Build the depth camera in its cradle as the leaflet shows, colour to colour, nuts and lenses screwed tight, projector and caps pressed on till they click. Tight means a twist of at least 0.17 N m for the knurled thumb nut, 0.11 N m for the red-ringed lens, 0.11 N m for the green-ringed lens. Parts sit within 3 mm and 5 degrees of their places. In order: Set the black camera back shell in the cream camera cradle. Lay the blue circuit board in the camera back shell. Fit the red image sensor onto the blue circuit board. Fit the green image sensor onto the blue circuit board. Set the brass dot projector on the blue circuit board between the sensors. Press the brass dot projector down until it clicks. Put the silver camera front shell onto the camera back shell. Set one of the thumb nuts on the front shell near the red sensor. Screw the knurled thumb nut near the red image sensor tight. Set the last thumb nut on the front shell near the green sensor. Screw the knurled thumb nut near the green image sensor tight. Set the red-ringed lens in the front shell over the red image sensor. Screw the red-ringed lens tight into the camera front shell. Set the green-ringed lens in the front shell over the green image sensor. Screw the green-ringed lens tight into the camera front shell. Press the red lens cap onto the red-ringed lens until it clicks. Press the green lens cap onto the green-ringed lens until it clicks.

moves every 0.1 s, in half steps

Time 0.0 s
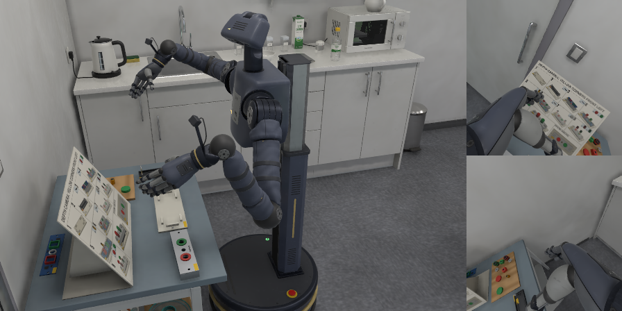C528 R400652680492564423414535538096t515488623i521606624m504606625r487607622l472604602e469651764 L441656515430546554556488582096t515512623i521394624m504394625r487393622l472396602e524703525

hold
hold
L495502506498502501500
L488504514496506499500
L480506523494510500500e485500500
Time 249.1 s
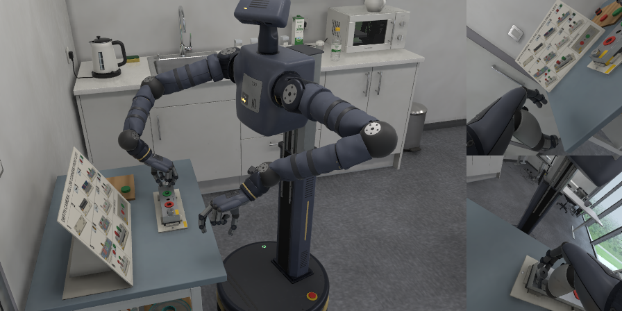C528 R433709585500600501600500501014t514533624i524561626m506564625r490540561l479540555e417640655 L486695497475594475595529513066t515494625i524413625m507413625r490460566l479461559e590621491

R501500502498612501500l500500498
R501500502498610501500e501484602
R501500502498598501500t504519494r500501498l500501498
R501500502498588501500e502468562
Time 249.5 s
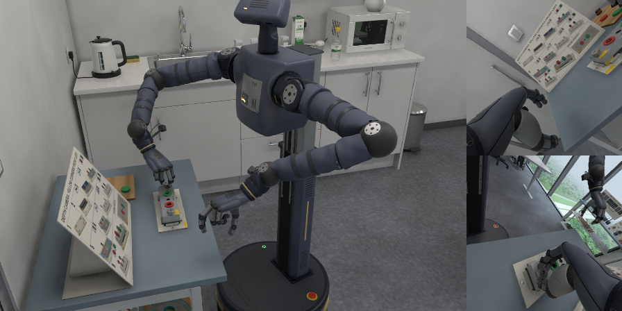C528 R433709586500600501571501430014t514533623i525561625m506564625r490540558l479540553e417638675 L486695497475594475595529513066t515494625i524413625m507413625r490460566l479461559e590621491

R501500502498572501500
R501500502498544501500r500501499l500501499
R501500502498522501500t504517494i497490497
R500500500500514500500t504512496i497492498m500493497r499501499
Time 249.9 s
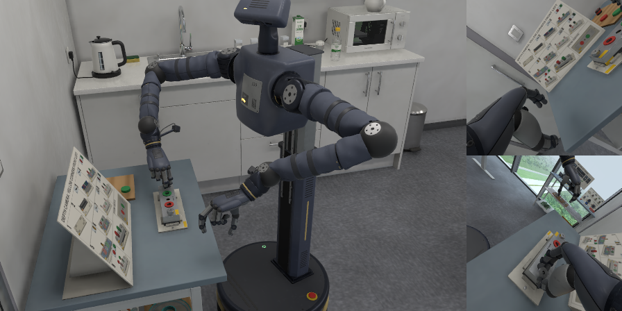C528 R434709586500600500541500409014t514533624i525561625m506564625r490542557l478542551e418634681 L486695497475594475595529513066t515494625i524413625m507413625r490460566l479461559e591621491

R500500500500514500500r499501499
R501500502501514502500
R501500502501514502500r500501499
R500500500500512500500e502504508
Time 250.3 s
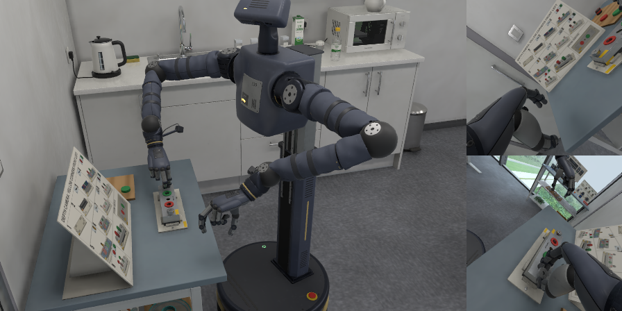C528 R434709586500600500531500405015t515532624i523561626m507564625r490543556l478542551e418633682 L486695496475594475595529513066t515494625i524413625m507413625r490460566l479461559e590621491

R500500500500512500500
R502500499500514500500e507520510
R510498493498510501500e520564519
R507498496500512500500e540606530
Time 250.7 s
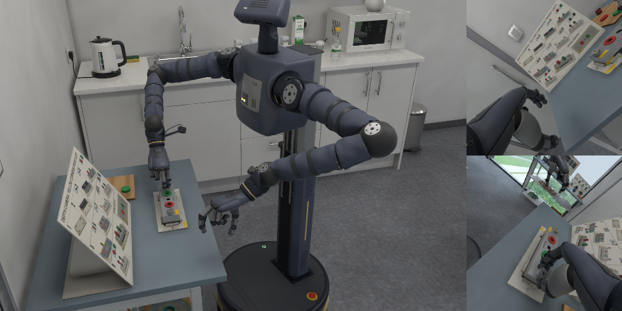C528 R434709585500600500523500403016t515531624i523560626m507563625r490543556l478542551e420639684 L486695497475594475595529513066t515494625i524413625m507413625r490460566l479461559e590621491

R500498500500516500500t502517495i499494497m499495498e559628528
R499498502500520500500t503519494i499493497m499494498e572630518
R499498502500520500500t503521493i499491497m499493497e579624505
R498500501501520502500i499490497m500491497e579610491
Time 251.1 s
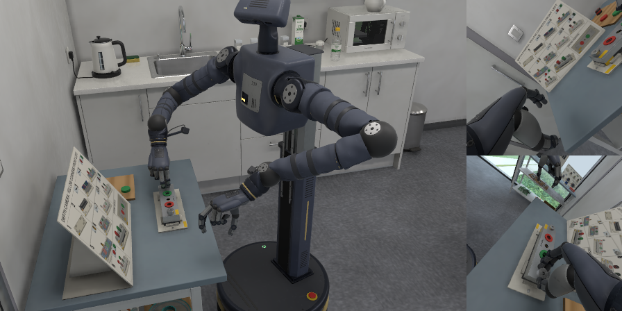C528 R434709585501600500510500400015t515532624i524561625m506563625r490543556l478542551e434666688 L486695497475594475595529513066t515494625i524413625m507413625r490460566l479461559e590621491

R500500500501522502500e576594483
R500500500500522500500e574580476
R502500499500526500500t503519493e591584462
R502500499501534502500t503517495i497491497m500492497e610590444
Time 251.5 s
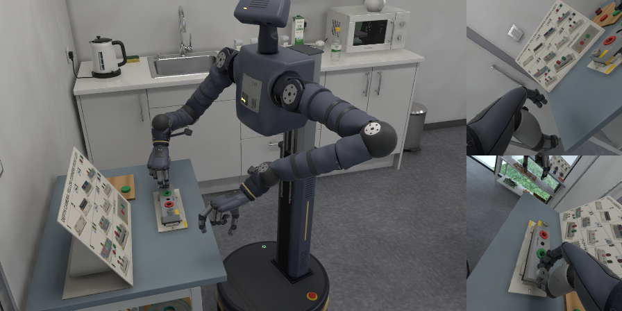C528 R434709585500600500492500400014t515532624i525560625m506563625r490543556l478542551e451685683 L486695497475594475595529513066t515494625i524413625m507413625r490460566l479461559e590621491

R502500499501530502500t503516495m500493497e588564453
Rt503518493i498490496m500491496
R500500500t503519493
Rt503514496i499493498m500494498
